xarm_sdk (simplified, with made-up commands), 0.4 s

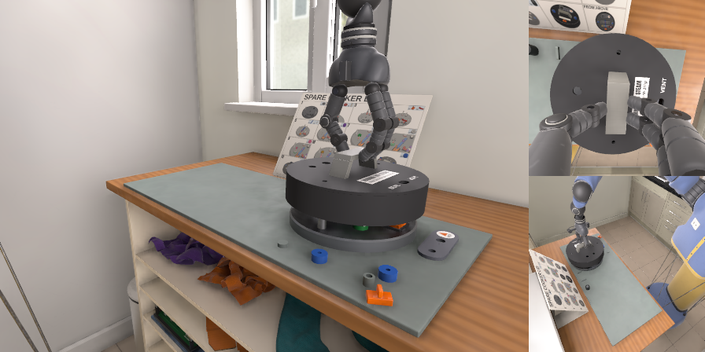R 786 -239 161, 2 -5 -100, 31 -95 5, 29, tips 0 -26 176, 15 25 179, -15 26 178. Base. Camera 362 -701 278, 43 86 -27, 89 -45 -1
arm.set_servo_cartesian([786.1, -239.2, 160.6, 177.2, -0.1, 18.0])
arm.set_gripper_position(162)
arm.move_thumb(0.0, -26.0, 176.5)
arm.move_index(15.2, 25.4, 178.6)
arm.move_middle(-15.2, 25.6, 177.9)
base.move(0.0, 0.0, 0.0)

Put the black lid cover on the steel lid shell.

arm.set_servo_cartesian([785.1, -238.5, 158.0, 177.2, -0.2, 17.8])
arm.set_gripper_position(81)
arm.move_thumb(0.0, -6.0, 168.8)
arm.move_index(15.2, 8.9, 173.4)
arm.move_middle(-15.2, 11.2, 173.3)
